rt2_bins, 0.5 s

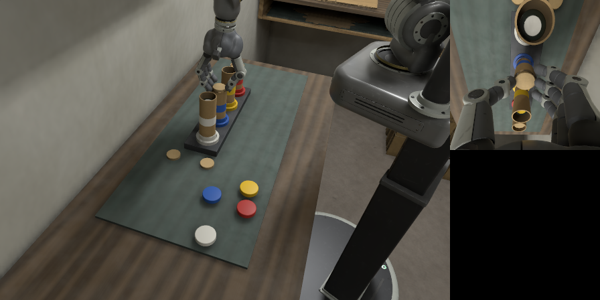R 490 189 182, 4 2 -100, 90 44 4, 36, tips 0 -30 175, 30 26 177, 0 30 178, -30 27 177. Base. Camera -109 875 720, 47 -58 -67, -75 -67 5

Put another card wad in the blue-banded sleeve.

0 128 128 127 128 128 128 167 128 119 128 128 137 128 128 138 129 128 137 128 128 128 128
